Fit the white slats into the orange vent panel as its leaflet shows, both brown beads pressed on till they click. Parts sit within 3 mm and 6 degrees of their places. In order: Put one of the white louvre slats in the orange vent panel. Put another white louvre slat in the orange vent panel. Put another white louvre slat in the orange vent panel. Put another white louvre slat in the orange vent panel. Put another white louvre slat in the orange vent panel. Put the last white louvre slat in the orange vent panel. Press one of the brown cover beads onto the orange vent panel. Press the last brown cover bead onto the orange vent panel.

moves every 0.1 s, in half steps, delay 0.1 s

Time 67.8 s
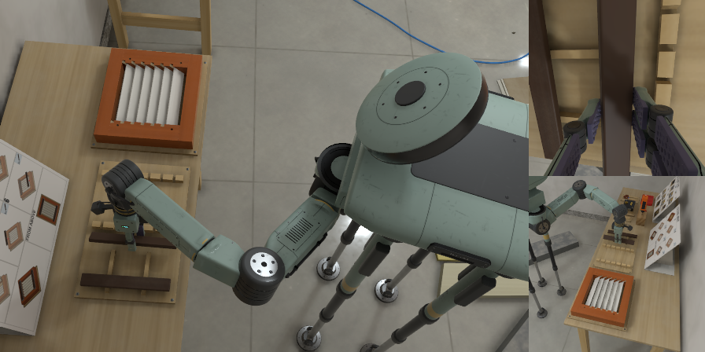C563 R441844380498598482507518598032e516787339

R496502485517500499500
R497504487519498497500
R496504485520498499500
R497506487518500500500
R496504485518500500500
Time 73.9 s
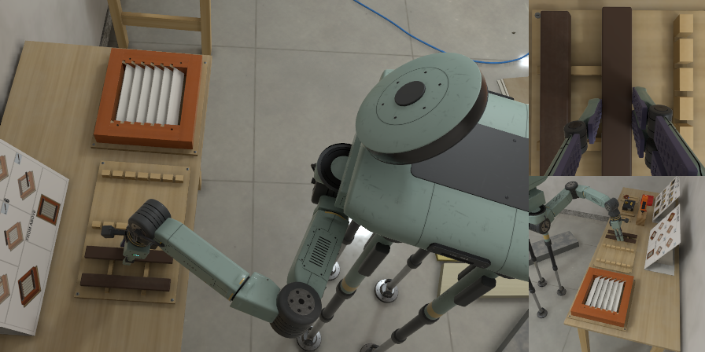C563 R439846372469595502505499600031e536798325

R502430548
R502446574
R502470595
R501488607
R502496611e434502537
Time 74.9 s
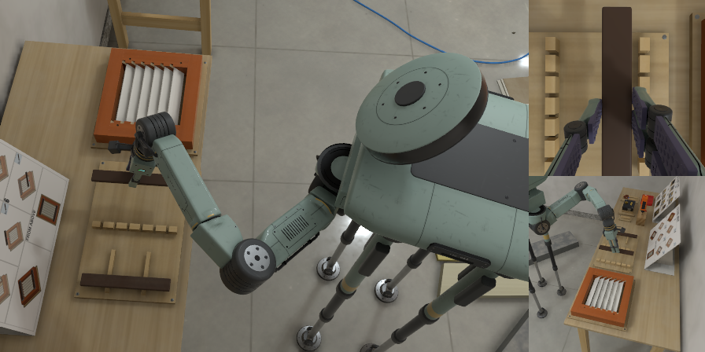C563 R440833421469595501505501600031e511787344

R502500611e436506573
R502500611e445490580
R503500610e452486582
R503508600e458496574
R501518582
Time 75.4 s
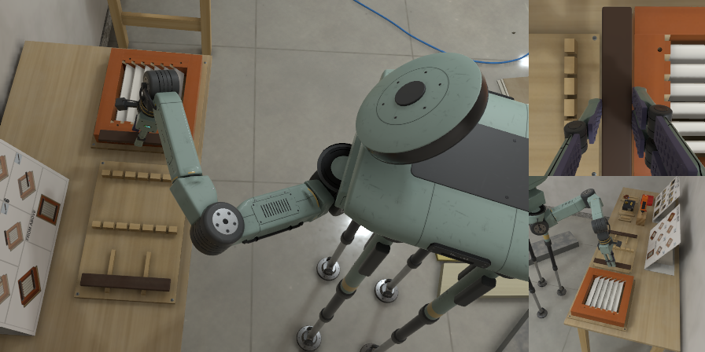C563 R441833451469595501505500600031e494786365

R501522560
R501522538
R503514519
hold
hold
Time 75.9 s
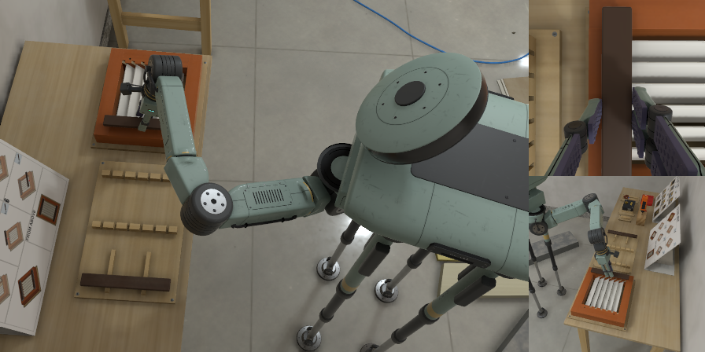C563 R441838463469595501505500600031e488788377

hold
R497504500
R497508500501500502500
R500510500
R502510499
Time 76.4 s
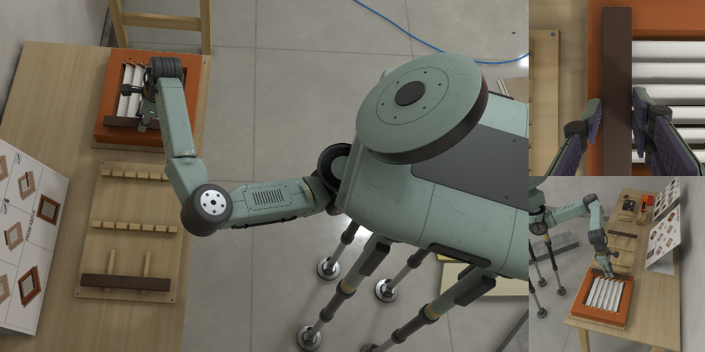C563 R441839463468595502505499600031e488788376

R500510500
R500510500
R500506500
hold
hold
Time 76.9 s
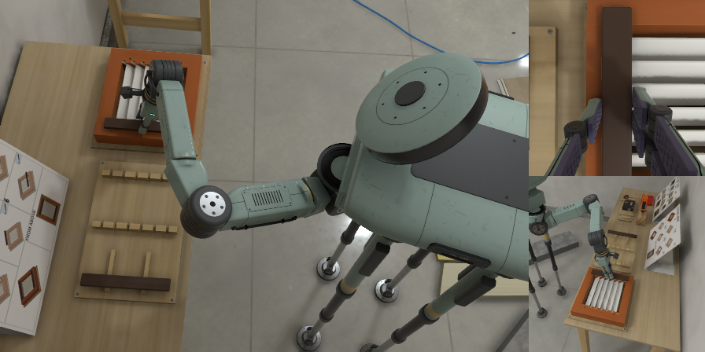C563 R441841463469595502505499600031e488789376

hold
R500506500
R500514500
R500520500
R500524500
R500528500
hold
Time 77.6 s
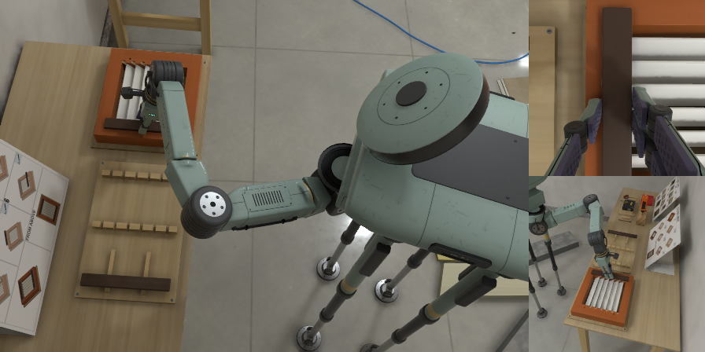C563 R441841463468595502505499600031e488790376

R500516500
R500506500
R500500500
R500494500
R500492500
hold
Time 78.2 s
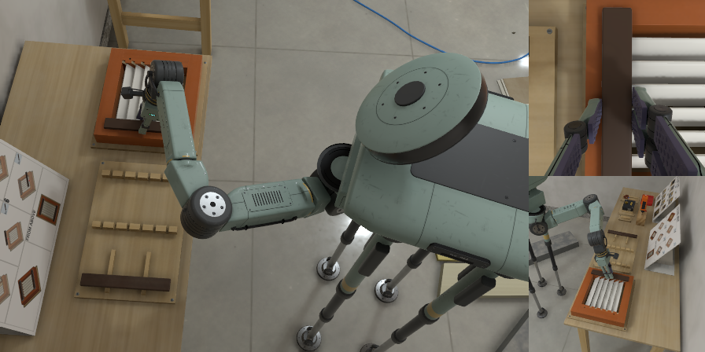C563 R441841463468595503505499600031e488789375

hold
R500492500500500497510
hold
hold
hold
hold
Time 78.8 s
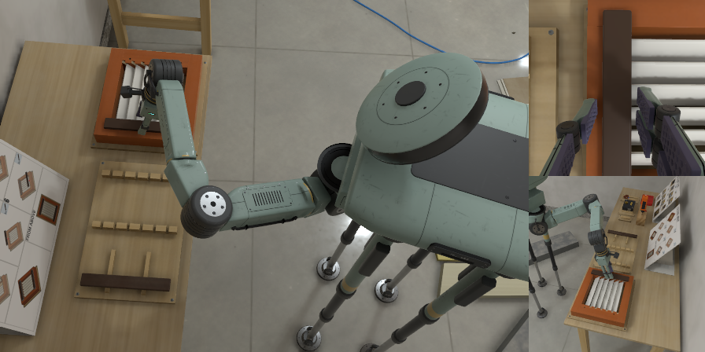C563 R441840463469595503505499600041e488789376

hold
R504488499500500500503
R507468499
R509456479500500500504
R508458444
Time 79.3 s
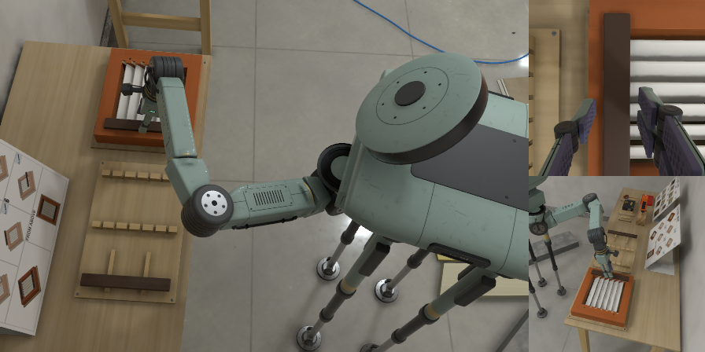C563 R442836463469595503505499600045e488788376

R504472415
R499490399
R496502393
R497504388
R497504390
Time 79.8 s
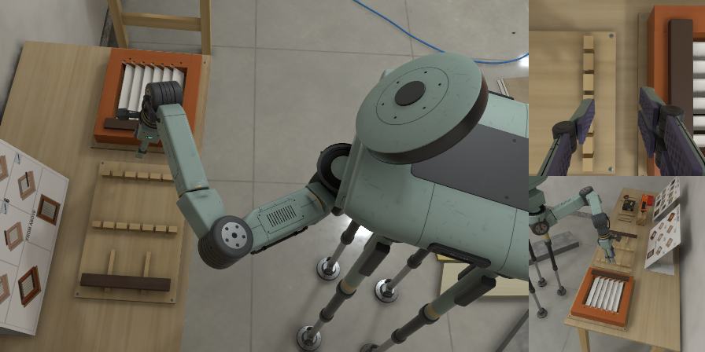C563 R442831438469595503505499600046e499787357

R497504388497500500500e554524431
R497506390
R497506390
R498508389
R498510392
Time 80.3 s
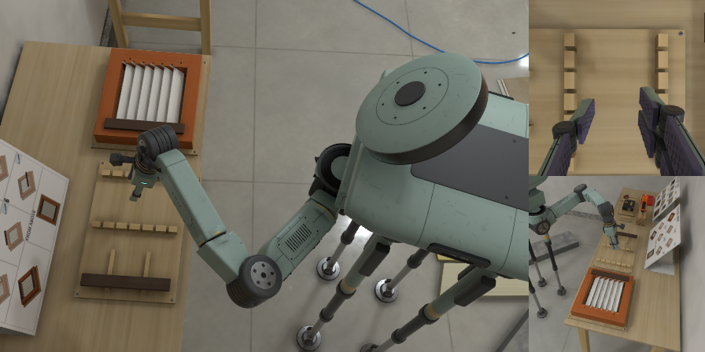C563 R442833408469595502505499600046e514793338

R497514390
R496514393
R497518390
R497520390
R496522393
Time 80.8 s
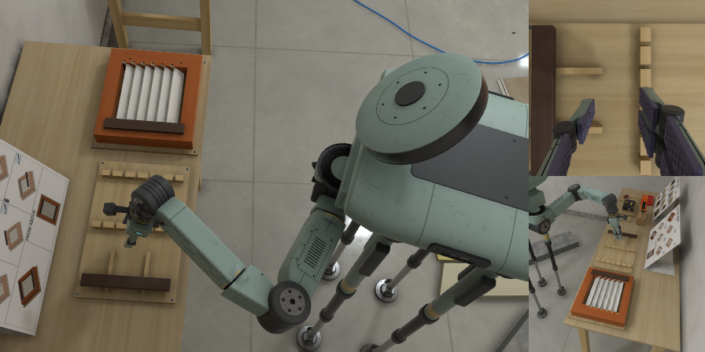C563 R441837378469595502505499600046e530800327

R496522396
R498518410
R500512438
R500508463
hold
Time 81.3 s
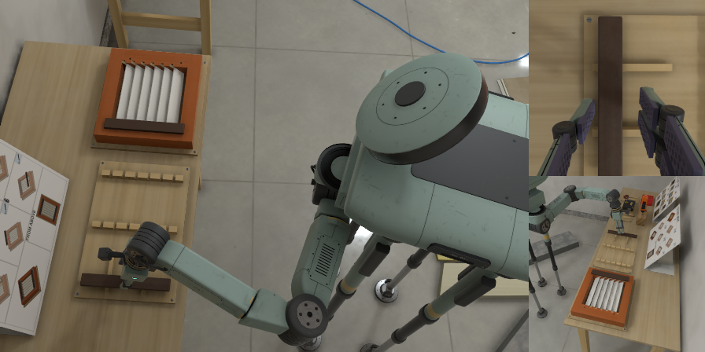C563 R440841355469595502505499600046e540806322

R500500497
hold
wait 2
R498500501
hold
R498500501
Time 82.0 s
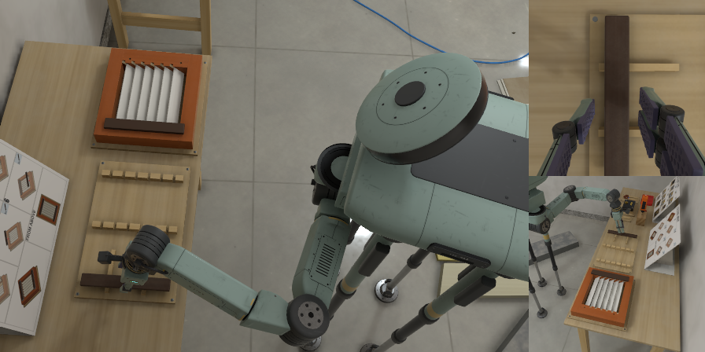C563 R440841354469595502505500600046e541807321

hold
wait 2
R497510500
R496520501
R493528501499500498500
R491530502
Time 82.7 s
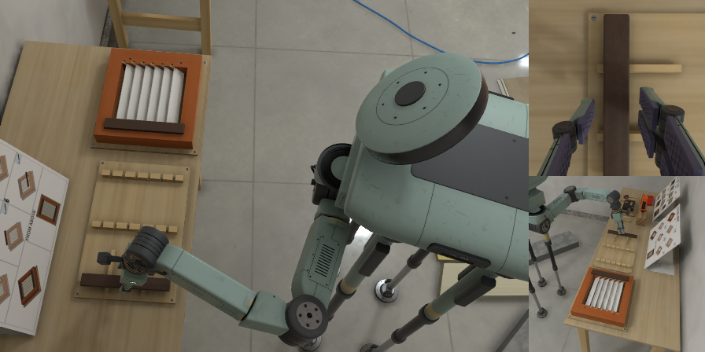C563 R439844355469595502505500600046e540808321

R493524501
R497518500
R499508498
hold
R500500500500500500472
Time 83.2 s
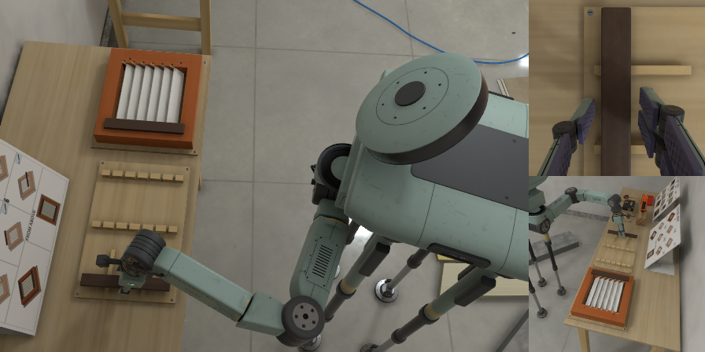C563 R438849355469595501505500600046e539810322

R500500500
hold
hold
hold
hold
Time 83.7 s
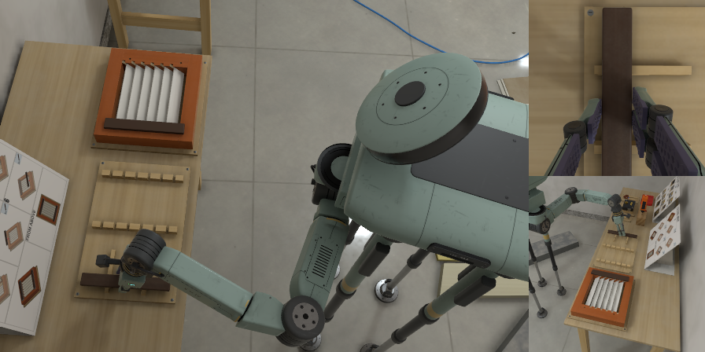C563 R438849355469595501505500600032e539810322

hold
hold
R498496501
R500480506
R502458514e493488504
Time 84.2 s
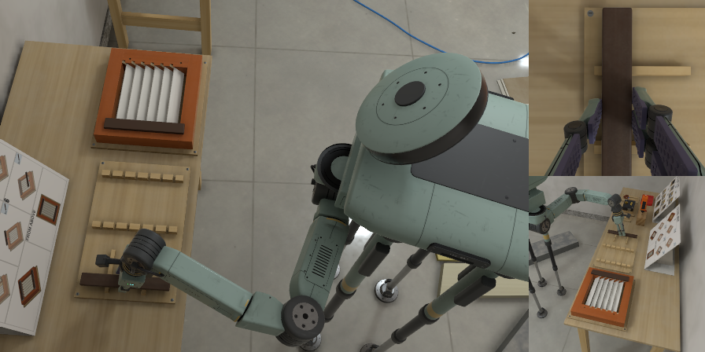C563 R438848355470595501505500600031e539810322

R502438527e488474507
R501432541
R502444564500500500500
R503466587
R504484601
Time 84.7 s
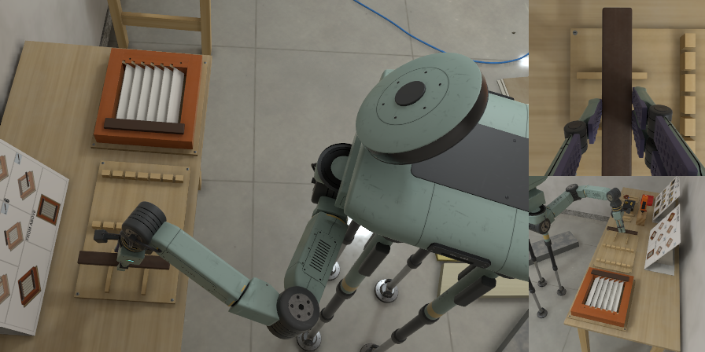C563 R438834366469595501505500600031e535802324

R504494607
R502500605
R504500607
R504500604
R505500605
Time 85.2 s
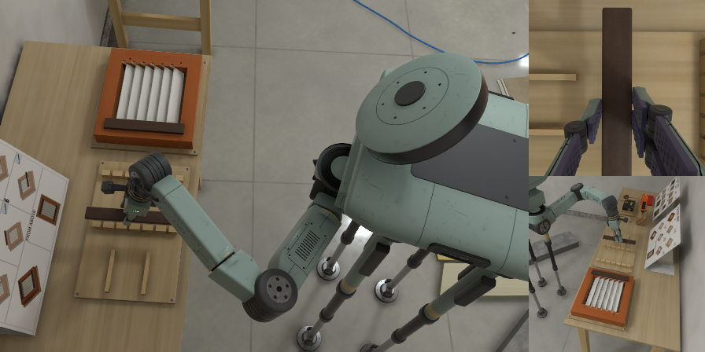C563 R439832395469595501505500600031e523796332

R504500607
R504500604
R504498607
R504498604e444488560
R505500605
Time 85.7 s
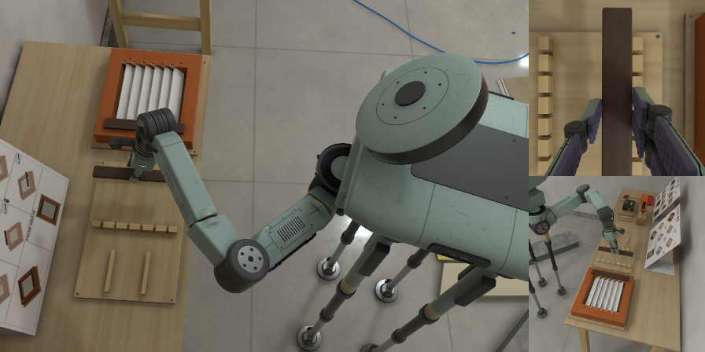C563 R440832424469595501505500600031e507790346

R504500607
R502498605
R504498604
R504500607
R504500607
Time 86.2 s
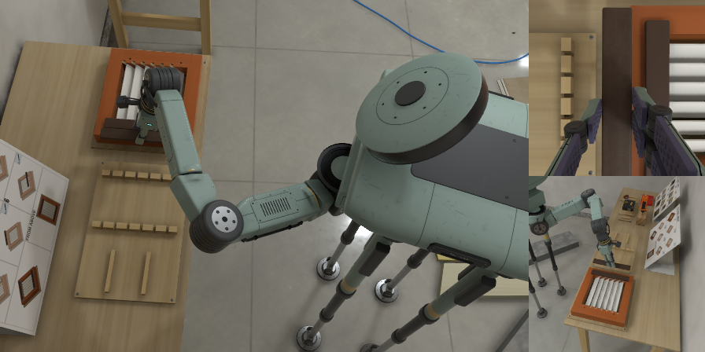C563 R441832453469595501505500600031e494786366

R504498607
R504498607
R504500604
R504500604
R504498607
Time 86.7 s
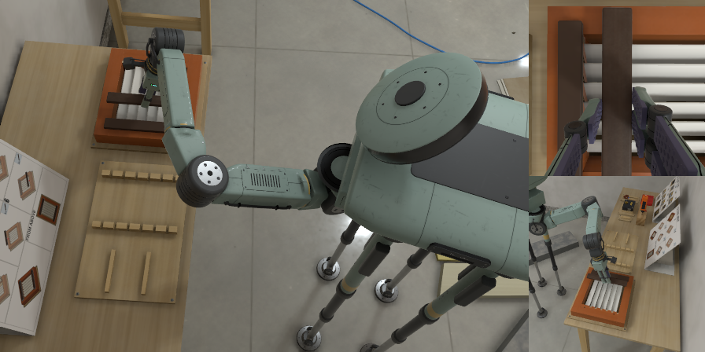C563 R443832482470595501505501600031e485784392

R504498607
R504500607
R504502601
R504510588
R502518574
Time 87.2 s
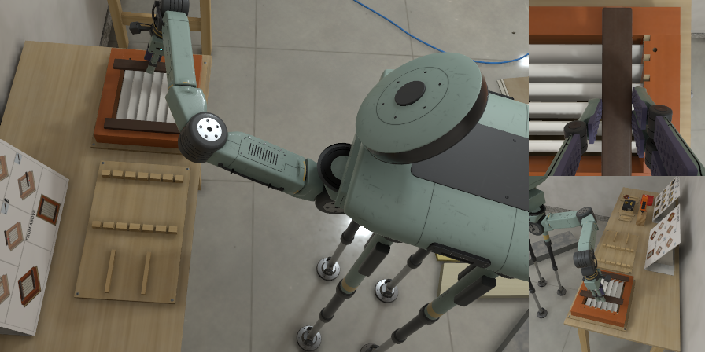C563 R444833510470595501505501600031e484785420

R500522552
R500522537
R500514516
hold
R500500500
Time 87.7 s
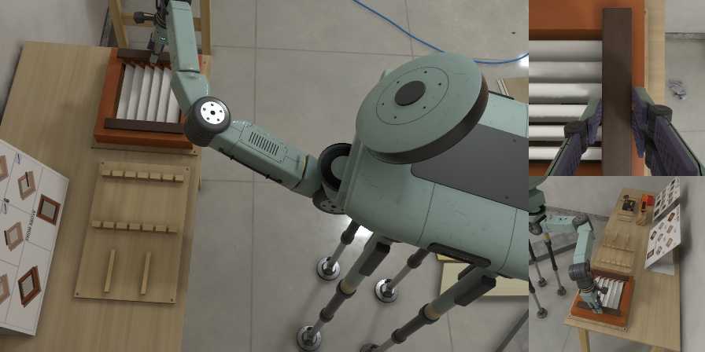C563 R444837521469595501505500600031e486789433

hold
hold
R497504500
R496508498497500500500
R497508500
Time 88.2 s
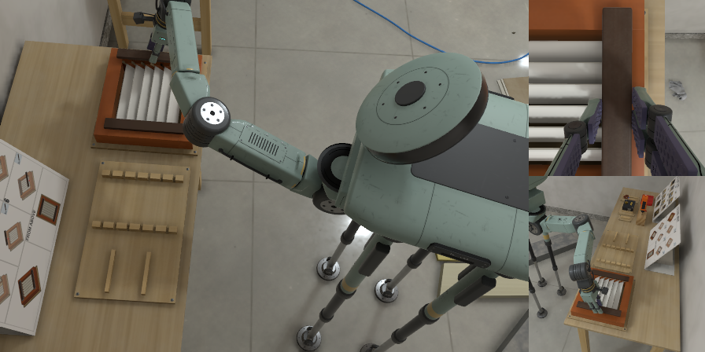C563 R444838521469595501505500600031e486789433

R500508500
R500510500
R500512500
hold
hold
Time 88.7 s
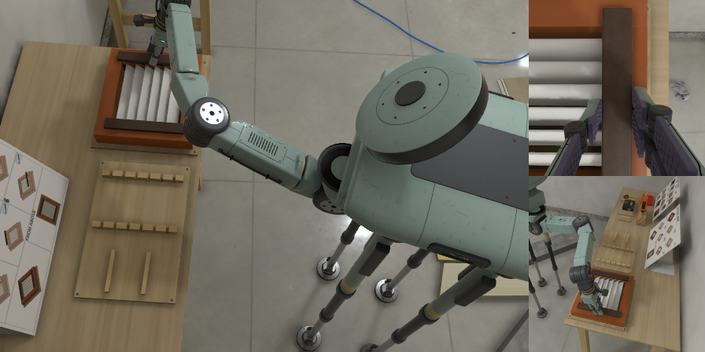C563 R444841521469595500505501600031e485791433

hold
R500508500
R500514500
R500518500
R500524500
R500526500
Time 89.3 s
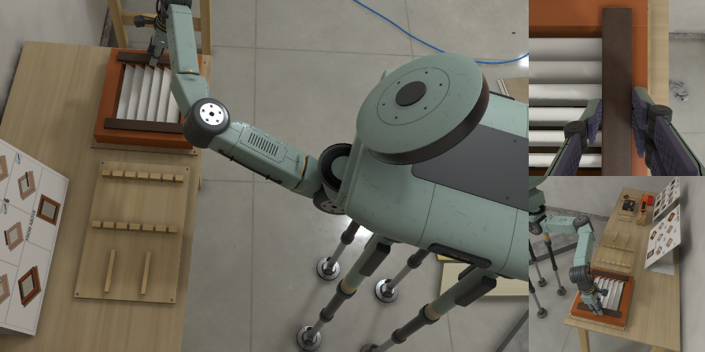C563 R444841521469595501505501600031e485791433

hold
R498516501
R498506501
R498498501
R498492501
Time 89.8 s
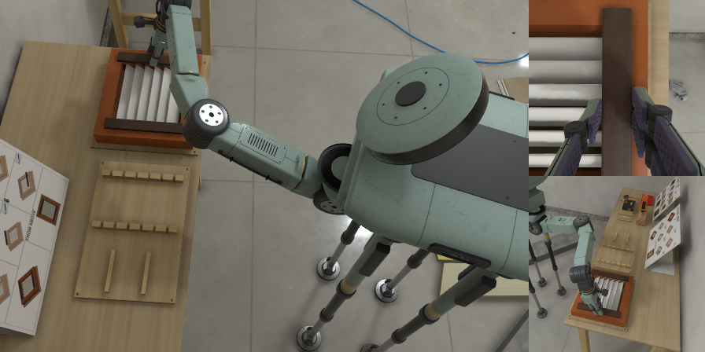C563 R444841521469595501505500600031e485791433

hold
hold
R498492501500500500510
hold
hold
hold
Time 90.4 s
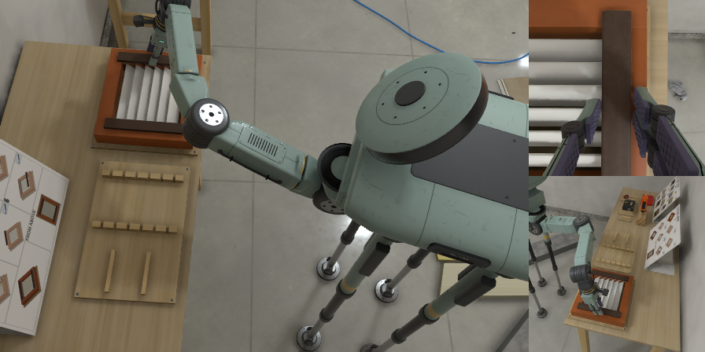C563 R444840521469595502505500600038e485791433

hold
hold
R504488499497500500503
R508466501
R521442500500500500526
R536424496
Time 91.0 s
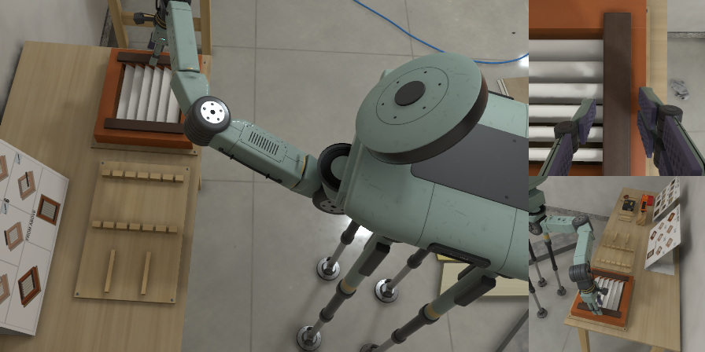C563 R444837521469595500505501600044e486789434

R549416496e515464496
R563418497
R560434499
R546450498
R527470498
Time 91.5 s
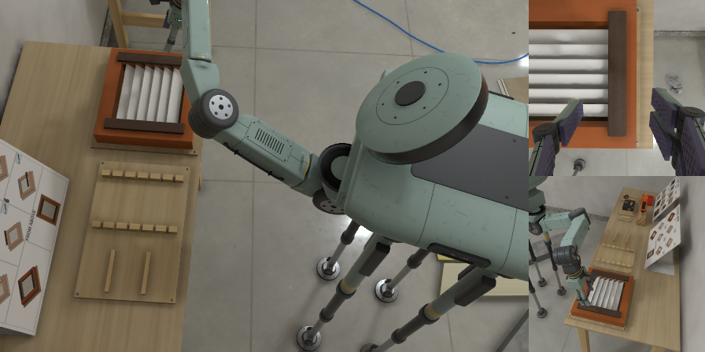C563 R458817520469595501505501600070e490779433

hold
hold
hold
hold
hold
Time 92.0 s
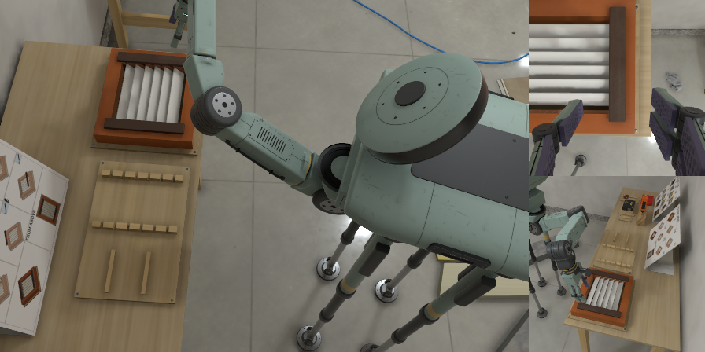C563 R461813520469595500505501600070e491777433

hold
hold
hold
hold
hold
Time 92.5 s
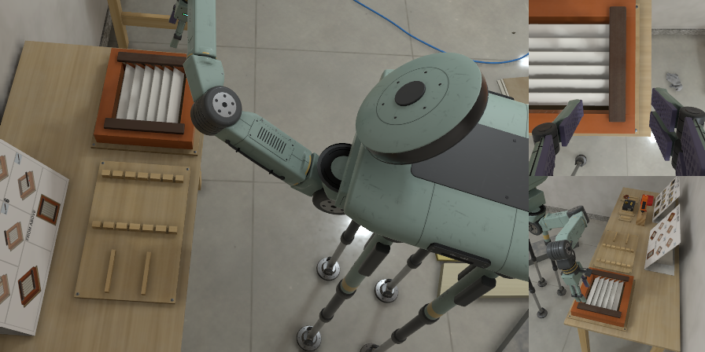C563 R461813520469595500505501600070e491777433

hold
hold
hold
hold
hold
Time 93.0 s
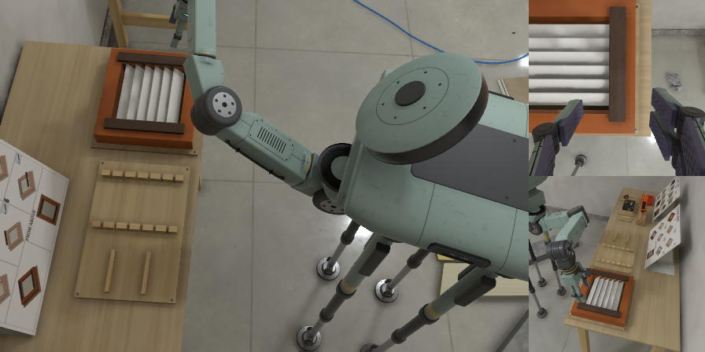C563 R461813520469595500505501600070e491777433

done
